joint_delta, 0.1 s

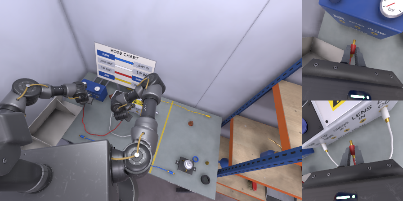R joints 86 24 -126 118 -67 -44 48, 471 -232 91, 41 -13 -90, -65 -74 -19, 15. L joints 86 -5 -126 69 -57 -19 -33, 631 56 90, 44 13 -89, -30 -91 -28, 15. Torso joints 888. Base. Camera -24 -244 1063, 52 -17 -84, -17 -98 9

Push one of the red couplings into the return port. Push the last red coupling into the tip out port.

R474509516426625497282485 L472517501461555483366486 T501 B500500500
